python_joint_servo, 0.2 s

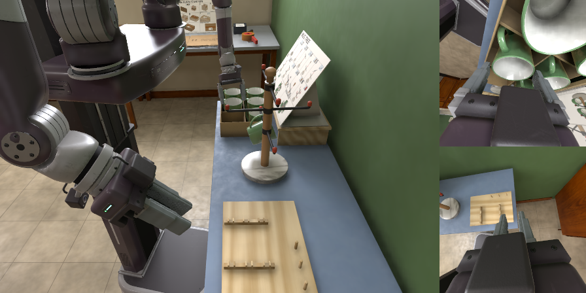R joints 71 27 36 108 -94 -45 12, 311 -438 353, 68 17 -71, 25 -97 1, 26. L joints 71 84 5 86 42 27 7, 224 461 104, 20 -36 -91, 87 50 0, 94. Torso joints 931. Base. Camera 446 -699 686, -20 79 -58, 97 22 -4
right.servo_j([1.240, 0.478, 0.628, 1.885, -1.644, -0.777, 0.205])
right.gripper.move(0.026)
left.servo_j([1.244, 1.474, 0.088, 1.509, 0.731, 0.473, 0.126])
left.gripper.move(0.094)
torso.move(0.931)
base.move(0.000, 0.000, 0.000)

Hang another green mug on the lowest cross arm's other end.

left.servo_j([1.243, 1.506, 0.088, 1.477, 0.737, 0.470, 0.122])
